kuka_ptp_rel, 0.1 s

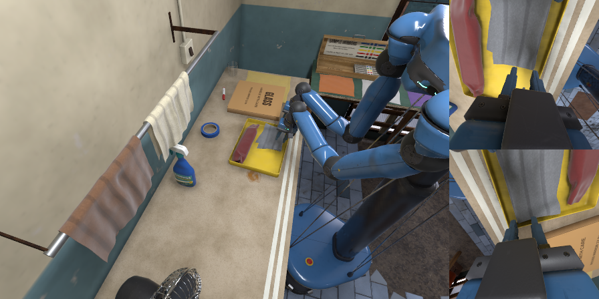R joints 29 -5 122 9 -108 -110, 392 -347 931, 20 6 -98, 98 -10 19, 30. L joints -56 25 82 -7 -97 -41, 406 -214 931, 19 -7 -98, -98 8 -19, 30. Torso joints 742. Base. Camera 461 717 1845, 18 -64 -75, -97 -26 -1

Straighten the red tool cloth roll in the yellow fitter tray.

R: PTP_REL {A1 -0.22, A2 0.31, A3 0.39, A4 0.19, A5 -0.14, A6 0.28}
L: PTP_REL {A1 0.06, A2 0.09, A3 0.53, A4 -0.43, A5 -0.22, A6 -0.21}
